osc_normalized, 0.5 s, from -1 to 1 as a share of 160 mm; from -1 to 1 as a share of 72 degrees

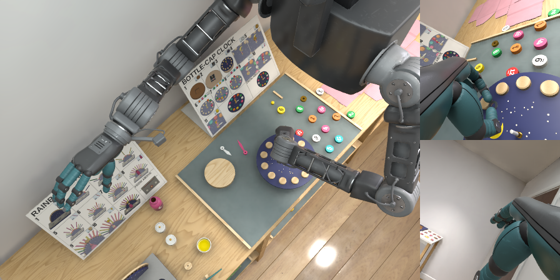R 747 -83 649, 72 16 -67, 67 6 74, 96, tips 15 -12 123, 21 106 124, 4 106 125, -13 107 122. L 139 29 85, 0 0 -100, 81 59 0, 5, tips 18 -31 107, 19 -56 109, 7 -44 65, -10 -42 58. Base. Camera 677 313 1439, -24 -34 -91, -71 70 -8

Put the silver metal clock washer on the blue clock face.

[0.000, 0.000, 0.000, 0.000, 0.000, 0.000, -1.00, 0.000, 0.000, 0.000, 0.000, 0.000, 0.000, 0.000, 0.000, 0.000, 0.000, 0.000, 0.000, 0.126, 0.174, -0.040, 0.000, 0.000, 0.000, 1.00, 0.000, 0.000, 0.000, 0.000, 0.000, 0.000, 0.000, 0.000, 0.000, 0.000, 0.000, 0.000, 0.000, 0.000, 0.000]
